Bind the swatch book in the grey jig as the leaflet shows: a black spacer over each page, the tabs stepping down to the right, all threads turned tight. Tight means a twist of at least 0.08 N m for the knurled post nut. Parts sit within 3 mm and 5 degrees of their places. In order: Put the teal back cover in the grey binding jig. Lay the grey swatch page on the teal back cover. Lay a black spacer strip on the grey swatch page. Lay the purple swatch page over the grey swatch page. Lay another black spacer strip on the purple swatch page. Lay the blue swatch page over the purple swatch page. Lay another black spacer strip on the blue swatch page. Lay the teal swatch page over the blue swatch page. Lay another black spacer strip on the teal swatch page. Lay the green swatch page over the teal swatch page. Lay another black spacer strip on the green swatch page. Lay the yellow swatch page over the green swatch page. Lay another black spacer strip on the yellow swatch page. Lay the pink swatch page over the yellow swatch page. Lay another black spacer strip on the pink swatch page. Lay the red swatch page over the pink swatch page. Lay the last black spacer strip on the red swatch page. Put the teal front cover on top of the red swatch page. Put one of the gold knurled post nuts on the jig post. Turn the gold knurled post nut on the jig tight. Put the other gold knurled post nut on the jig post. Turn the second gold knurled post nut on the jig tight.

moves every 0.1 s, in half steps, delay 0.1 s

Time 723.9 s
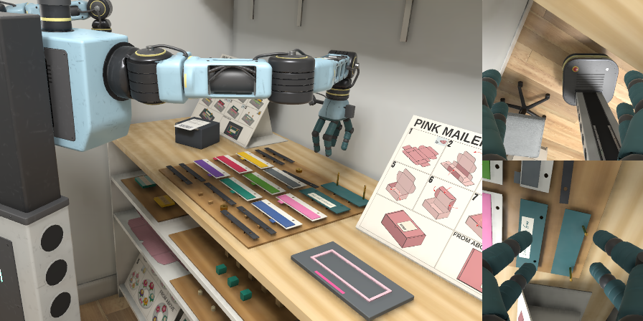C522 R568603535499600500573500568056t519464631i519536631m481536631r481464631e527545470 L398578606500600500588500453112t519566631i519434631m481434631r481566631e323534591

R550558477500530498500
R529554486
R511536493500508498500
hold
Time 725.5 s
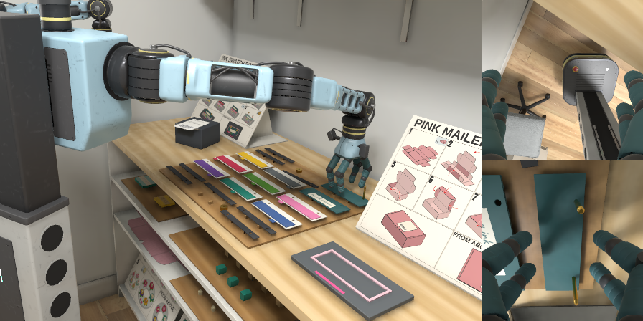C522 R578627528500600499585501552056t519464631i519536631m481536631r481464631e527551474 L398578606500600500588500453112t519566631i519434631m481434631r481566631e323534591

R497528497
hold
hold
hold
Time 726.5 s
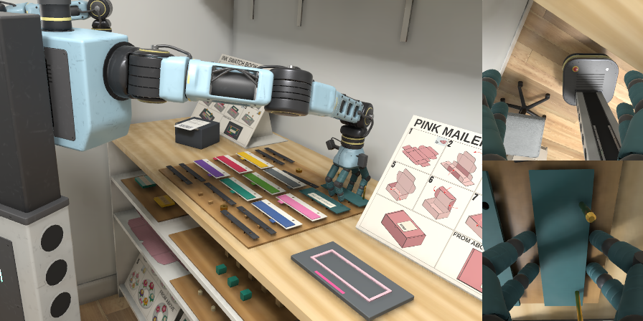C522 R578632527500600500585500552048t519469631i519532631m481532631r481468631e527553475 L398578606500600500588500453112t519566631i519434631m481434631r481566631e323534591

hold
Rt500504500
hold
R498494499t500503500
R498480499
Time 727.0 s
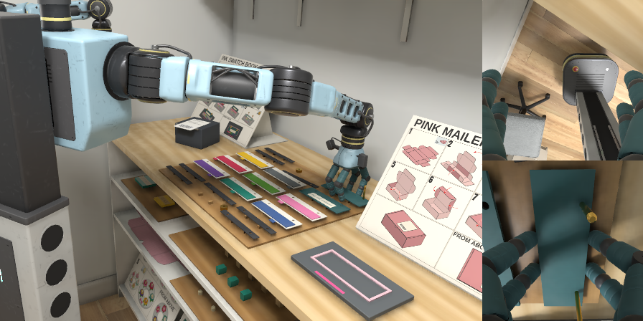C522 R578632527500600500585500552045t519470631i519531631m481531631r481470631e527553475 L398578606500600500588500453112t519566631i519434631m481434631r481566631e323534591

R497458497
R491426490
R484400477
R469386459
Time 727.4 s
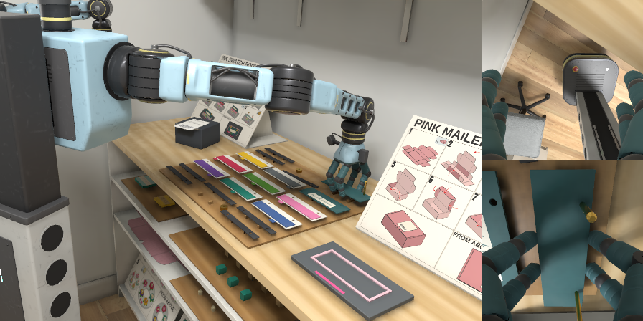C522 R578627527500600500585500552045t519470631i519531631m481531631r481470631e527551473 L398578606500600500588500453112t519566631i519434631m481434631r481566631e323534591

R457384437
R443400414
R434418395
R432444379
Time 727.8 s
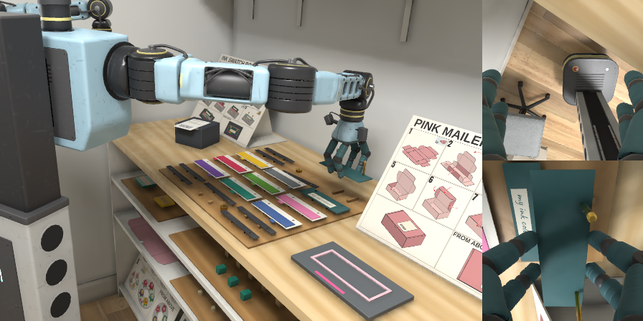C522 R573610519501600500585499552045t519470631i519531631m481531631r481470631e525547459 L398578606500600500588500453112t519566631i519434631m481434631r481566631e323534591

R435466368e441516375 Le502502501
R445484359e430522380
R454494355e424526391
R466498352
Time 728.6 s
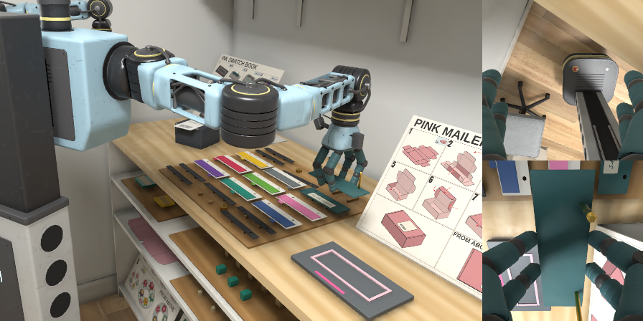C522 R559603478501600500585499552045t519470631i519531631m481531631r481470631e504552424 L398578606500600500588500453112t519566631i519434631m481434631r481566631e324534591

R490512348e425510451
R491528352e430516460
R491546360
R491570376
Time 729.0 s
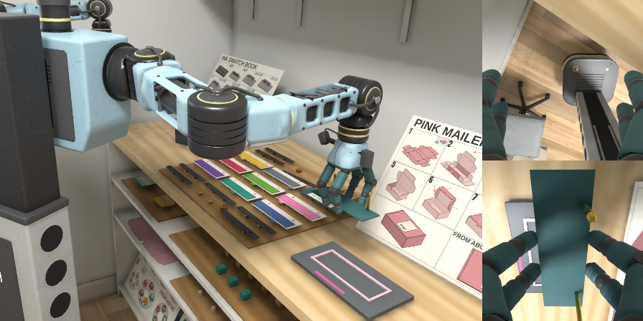C522 R558605454500600500585500552045t519470631i519531631m481531631r481470631e492553416 L398578606500600500588500453112t519566631i519434631m481434631r481566631e324535591

R492588399
R492588430
R496578460
R496558483
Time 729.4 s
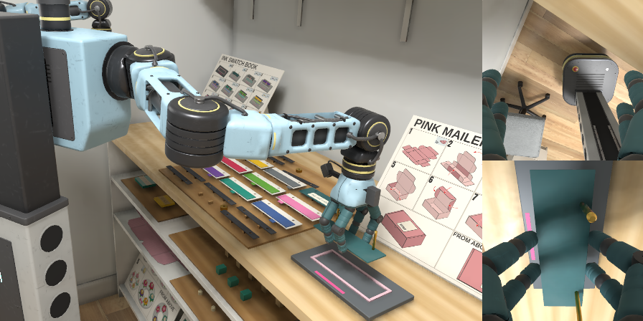C522 R557617437500600500585500552045t519470631i519531631m481531631r481470631e485555413 L398578606500600500588500453112t519566631i519434631m481434631r481566631e324534591

R496540493
R497522497
hold
hold
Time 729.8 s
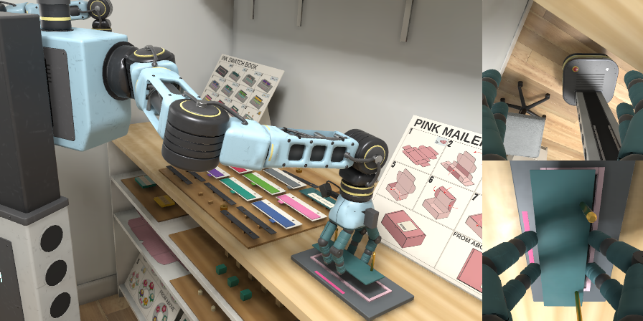C522 R557625435500600500585500552045t519470631i519531631m481531631r481470631e485557413 L398578606500600500588500453112t519566631i519434631m481434631r481566631e324534591

hold
hold
R502504501
R509508502
R511514503
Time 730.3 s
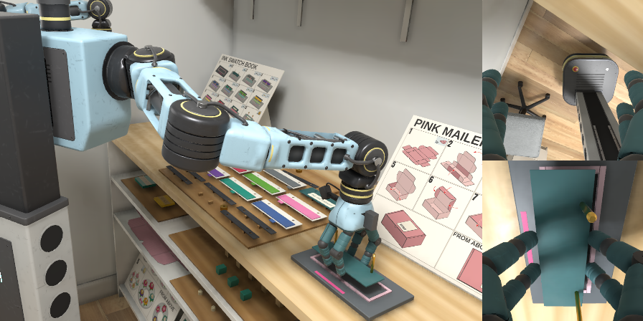C522 R557626435500600499585500552045t519470631i519531631m481531631r481470631e485557413 L398578606500600500588500453112t519566631i519434631m481434631r481566631e324534591

R511518503
R509518502
R504514501
R502510500
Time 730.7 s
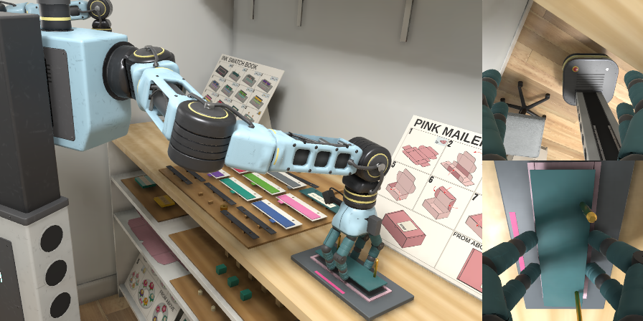C522 R559628436500600499585500552045t519470631i519531631m481531631r481470631e487557414 L398578606500600500588500453112t519566631i519434631m481434631r481566631e324534591

hold
R498504499e498510500
hold
hold
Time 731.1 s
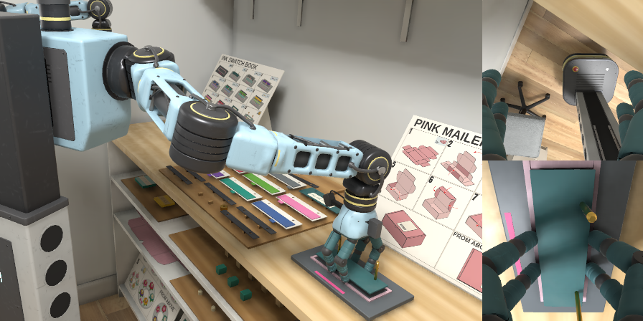C522 R559630436500600499585500552045t519470631i519531631m481531631r481470631e488558414 L398578606500600500588500453112t519566631i519434631m481434631r481566631e324534591

R498498500
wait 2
Rt500502500i500498500m500498500r500502500
Rt500501500i500501500m500501500r500501500
Rt500498500i500502500m500502500r500498500
Rt500495500i500504500m500504500r500496500
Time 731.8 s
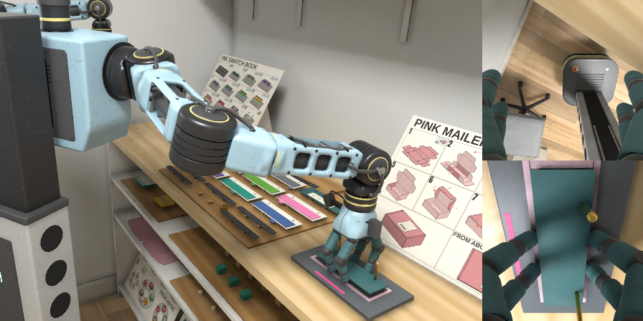C522 R559630436500600499585500552046t519470631i519532631m481532631r481469631e488559414 L398578606500600500588500453112t519566631i519434631m481434631r481566631e324535591

Rt500495500i500504500m500504500r500495500
Rt500496500
Rr500497500
hold
Rt500499500m500501500
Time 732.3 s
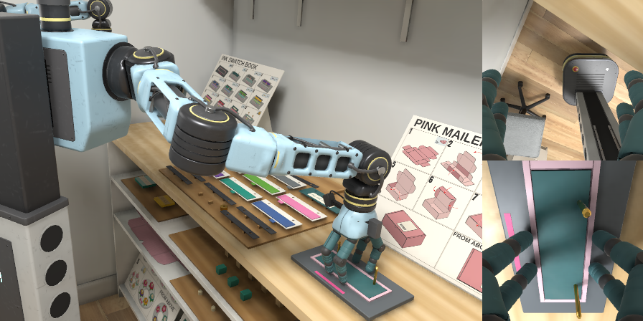C522 R559630436500600499585500552055t519464631i519536631m481536631r481464631e488559414 L398578606500600500588500453112t519566631i519434631m481434631r481566631e324535591

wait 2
R498480499t500501500m500499500r500501500
R498458500
R497424503
R495398512
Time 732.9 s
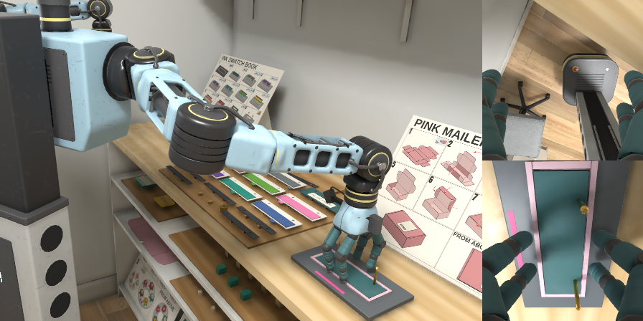C522 R559626436500600499585500552055t519464631i519536631m481535631r481464631e487558414 L398578606500600500588500453112t519566631i519434631m481434631r481566631e324535591

R492388539
R485392570e509482502
R481410602e523492510
R479432625
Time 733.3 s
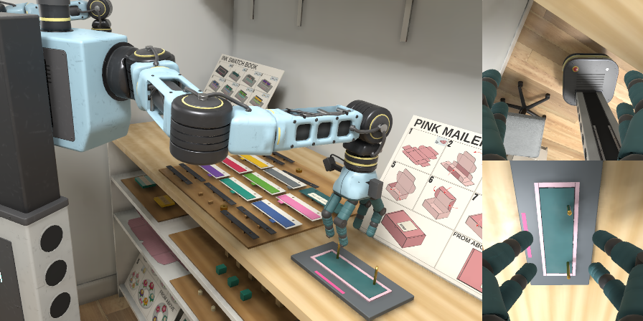C522 R558610442501600500585500552055t519465631i519536631m481535631r481465631e487554413 L398578606500600500588500453112t519566631i519434631m481434631r481566631e324535591

R476456640
R473474645
R472488648
R471494650
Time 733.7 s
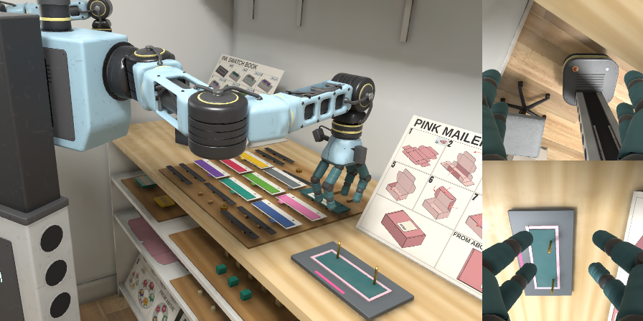C522 R555603463500600499585500552055t519465631i519536631m481535631r481465631e493553417 L398578606500600500588500453112t519566631i519434631m481434631r481566631e324534591

R471498650e572494556
R471498650e574494563
R469498651e577490575
R469498651e574486580
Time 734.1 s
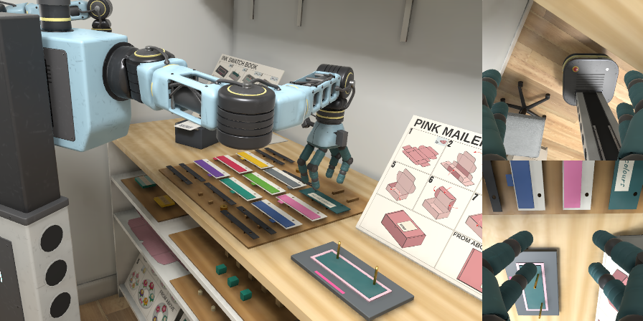C522 R551603486500600499585501552055t519465631i519536631m481535631r481465631e504552424 L398578606500600500588500453112t519566631i519434631m481434631r481566631e324535591

R469498651e573484593
R469498651
R469498651
R467500651
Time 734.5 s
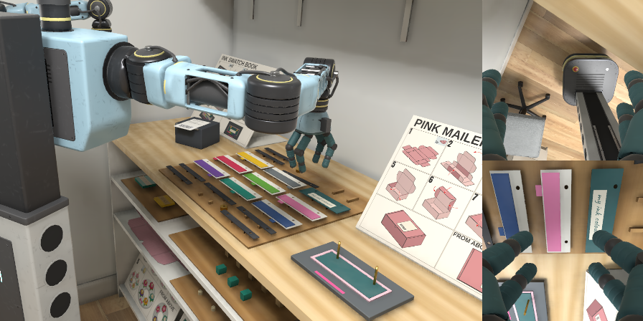C522 R547603510500600499585501552055t519465631i519536631m481535631r481465631e516549438 L398578606500600500588500453112t519566631i519434631m481434631r481566631e324534591

R466504649
R466510649
R468524647
R470542640
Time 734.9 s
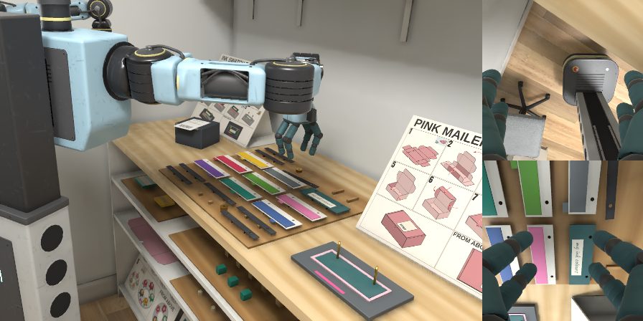C522 R542604533500600499585501552055t519465631i519536631m481535631r481465631e524546456 L398578606500600500588500453112t519566631i519434631m481434631r481566631e324534591

R473566621
R477582597
R485582562
R492570533
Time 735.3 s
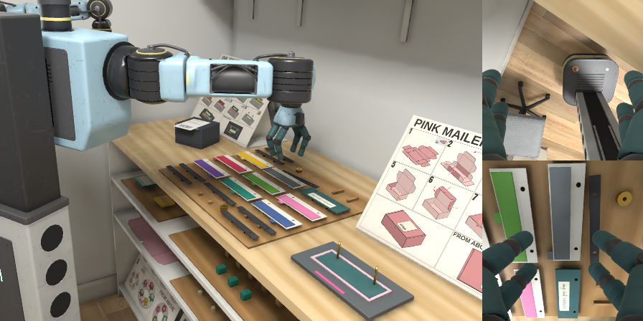C522 R538614551499600499585501552055t519465631i519536631m481535631r481465631e527547475 L398578606500600500588500453112t519566631i519434631m481434631r481566631e324534591

R497546513
R499526502
hold
hold
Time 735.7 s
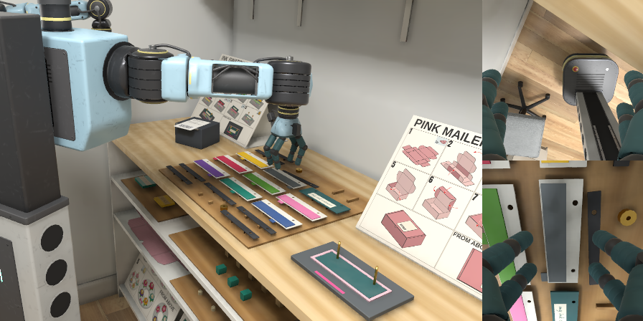C522 R538621554500600500585501552055t519465631i519536631m481535631r481465631e527549480 L398578606500600500588500453112t519566631i519434631m481434631r481566631e323534591

hold
hold
R501512496
R500526492e500500502
R501542489
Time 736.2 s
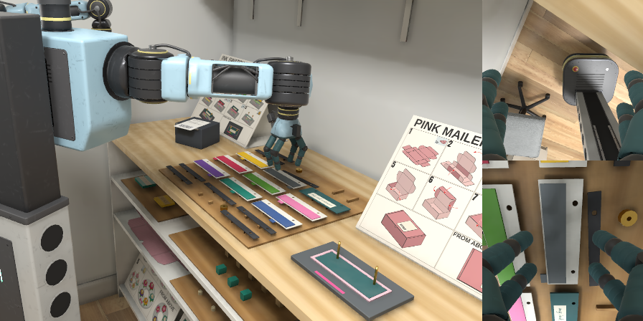C522 R538622554500600500585500552055t519465631i519536631m481535631r481465631e527550480 L398578606500600500588500453112t519566631i519434631m481434631r481566631e323534591

R501548489
R502544493
R501536496
R499522496
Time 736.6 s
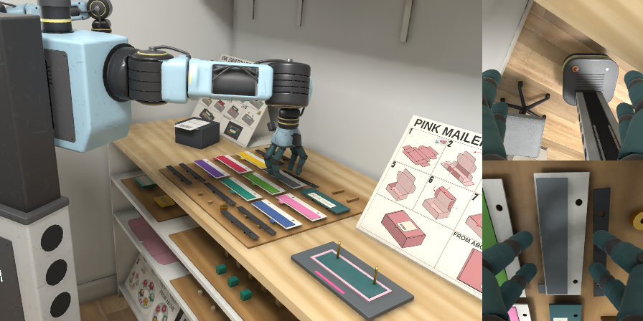C522 R538629553500600500585500552055t519465631i519536631m481535631r481465631e527551481 L398578606500600500588500453112t519566631i519434631m481434631r481566631e324535591

hold
hold
R498500499
Ri500499500
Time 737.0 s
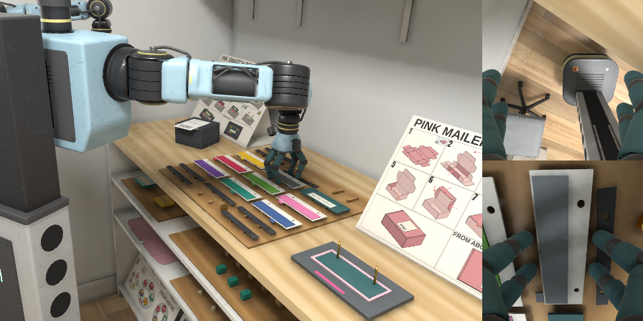C522 R538632553500600500585500552055t519465631i519536631m481535631r481465631e527552481 L398578606500600500588500453112t519566631i519434631m481434631r481566631e324535591

hold
Rt500505500i500495500m500495500r500505500
hold
Ri500495500
Rt500503500i500495500m500496500r500504500
Rt500503499i500495499m500495499r500505499
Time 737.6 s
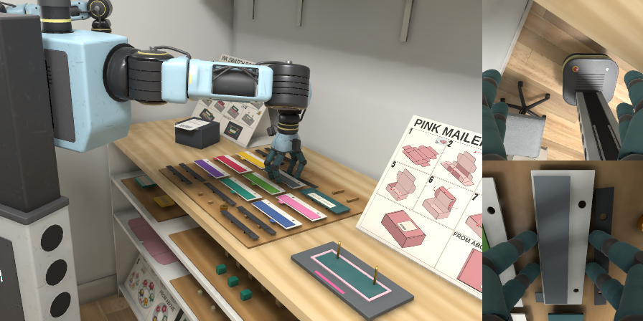C522 R538632553500600500585500552047t519469631i519532631m481532631r481468631e527552481 L398578606500600500588500453112t519566631i519434631m481434631r481566631e324535591

Rt500503499i500494499m500494499r500506499
R500496498
R500480498t500503500
R499458496i500496500
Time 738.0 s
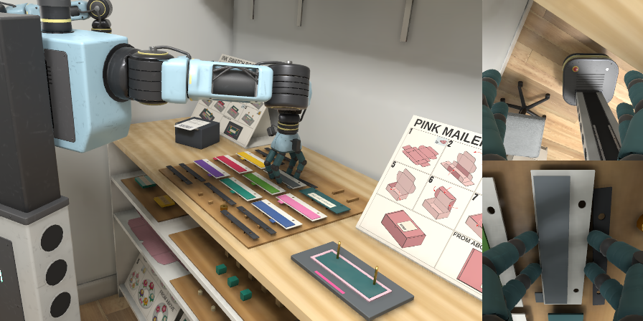C522 R538632553500600500585500552045t519470630i519531631m481530631r481470631e527552481 L398578606500600500588500453112t519566631i519434631m481434631r481566631e324535591

R500422485
R503396470
R508382444
R511384416
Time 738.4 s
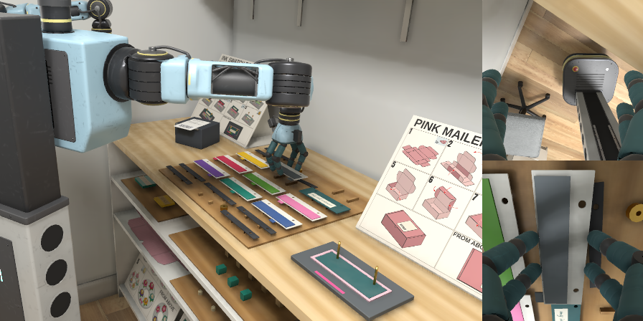C522 R539625552500600500585500552044t519470631i519531631m481530631r481470631e527549477 L398578606500600500588500453112t519566631i519434631m481434631r481566631e324535591

R517400388
R520422369t500502500m500496500r500504500
R522450354
R523472348
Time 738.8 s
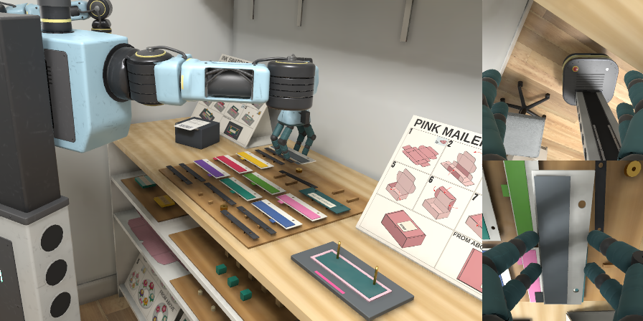C522 R541606537500600501585499552045t519470631i519531631m481530631r481470631e526547461 L398578606500600500588500453112t519566631i519434631m481434631r481566631e324535591

R522488344i500497499
R521494342m500497499r500503499
R521498340t500502500i500498500
R521500340t500501500e422522396
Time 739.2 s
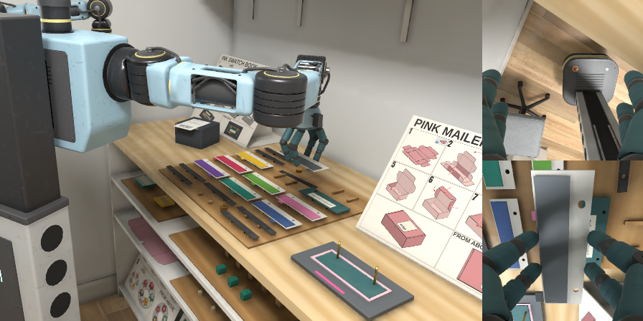C522 R545603514500600501585499552045t519470631i519531631m481530631r481470631e518549441 L398578606500600500588500453112t519566631i519434631m481434631r481566631e324535591

R520500338t500502500i500497500
R519500340m500496500
R517502341r500504500
R517500341
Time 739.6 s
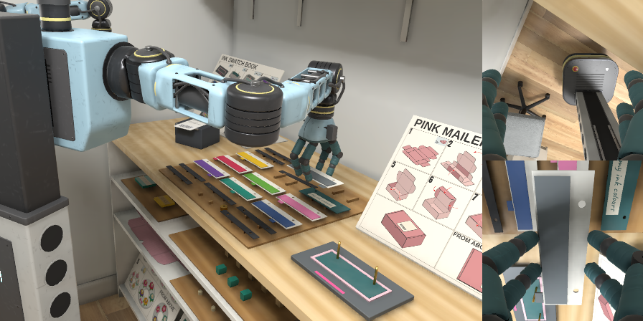C522 R549603490500600501585500552045t519470631i519531631m481531631r481470631e506552426 L398578606500600500588500453112t519566631i519434631m481434631r481566631e324534591

R516500339r500503500e417510443
R516502339m500497500e424510454
R516512339t500501500i500498500m500498500r500502500e430510462
R515524343r500501500e436508469
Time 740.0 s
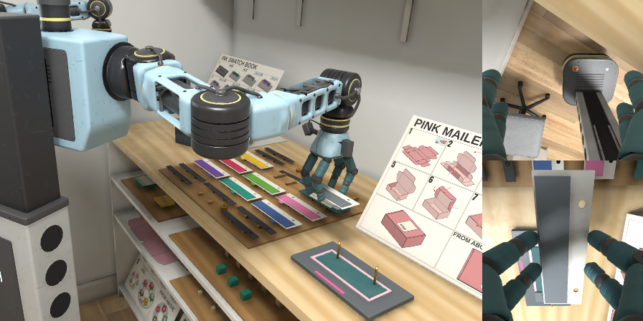C522 R551603466500600501585500552045t519470631i519531631m481531631r481470631e493554416 L398578606500600500588500453112t519566631i519434631m481434631r481566631e324535591

R513544352i500499500m500498500
R512562369
R507572401
R504572437
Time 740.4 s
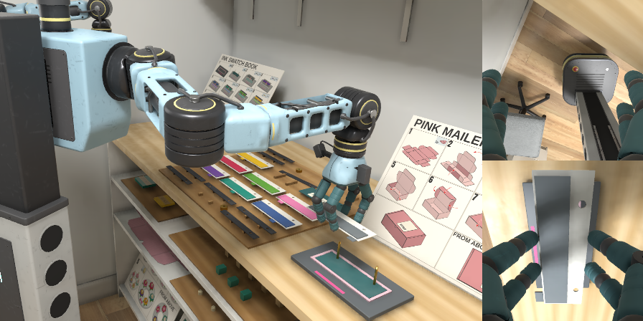C522 R554608443500600500585500552045t519470631i519531631m481531631r481469631e484555412 L398578606500600500588500453112t519566631i519434631m481434631r481566631e324535591

R502558467
R500542485
hold
hold
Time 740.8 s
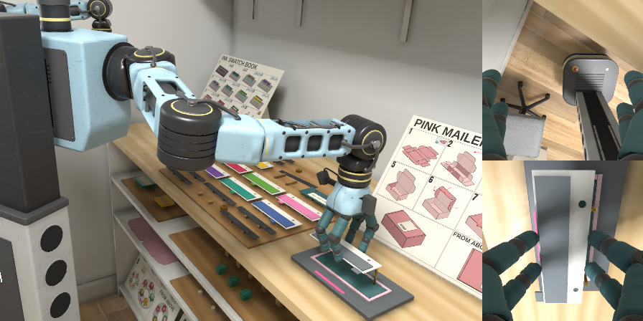C522 R555618435500600500585500552045t519470631i519531631m481531632r481469631e483556412 L398578606500600500588500453112t519566631i519434631m481434631r481566631e324535591

hold
R498500499
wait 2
R506498500
R515498502
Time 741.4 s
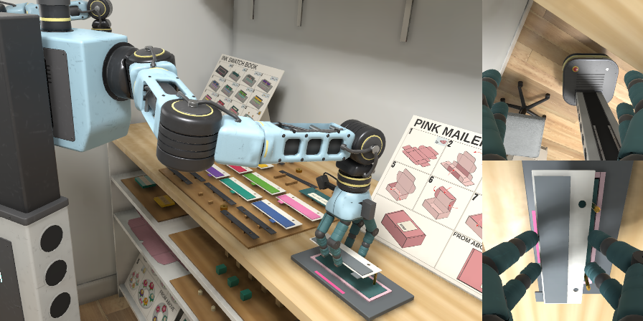C522 R555620435500600499585500552045t519470631i519531631m481531632r481469631e483556412 L398578606500600500588500453112t519566631i519434631m481434631r481566631e324535591

R521498503502498500500
R521500503
R515500502
R509500502
